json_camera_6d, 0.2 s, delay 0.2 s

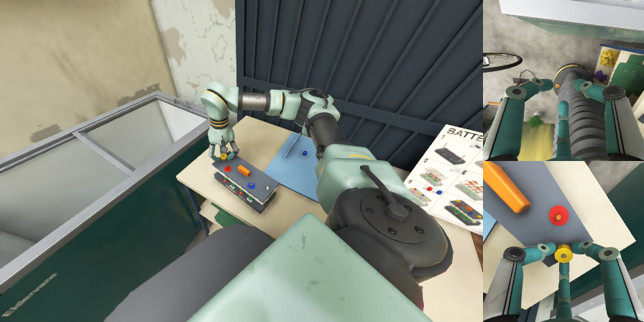R -71 -20 643, 0 68 74, -95 -22 20, 27, tips 0 -22 144, 19 11 144, -18 12 145. L -484 213 247, 0 69 73, -5 -73 68, 39, tips 0 28 147, 24 -14 147, -24 -14 147. Base. Head -37 47. Camera 1390, 0 -68 -73
{"right": {"position": [-0.071, -0.020, 0.643], "rotation": [-0.303, 0.701, -0.646, -0.953, -0.224, 0.204], "gripper": 0.027, "thumb": [0.000, -0.022, 0.144], "index": [0.019, 0.011, 0.144], "middle": [-0.018, 0.012, 0.145]}, "left": {"position": [-0.484, 0.213, 0.247], "rotation": [-0.999, 0.035, -0.035, -0.049, -0.727, 0.685], "gripper": 0.039, "thumb": [0.000, 0.028, 0.147], "index": [0.024, -0.014, 0.147], "middle": [-0.024, -0.014, 0.147]}, "base": [0.000, 0.000, 0.000], "head": [-0.649, 0.819]}

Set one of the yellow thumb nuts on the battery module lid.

{"right": {"position": [-0.019, -0.051, 0.628], "rotation": [-0.293, 0.703, -0.648, -0.956, -0.214, 0.199], "gripper": 0.028, "thumb": [0.000, -0.022, 0.144], "index": [0.018, 0.010, 0.144], "middle": [-0.019, 0.012, 0.145]}, "left": {"position": [-0.485, 0.213, 0.247], "rotation": [-0.999, 0.035, -0.035, -0.049, -0.726, 0.686], "gripper": 0.039, "thumb": [0.000, 0.027, 0.147], "index": [0.023, -0.014, 0.146], "middle": [-0.024, -0.014, 0.147]}, "base": [0.000, 0.000, 0.000], "head": [-0.647, 0.818]}
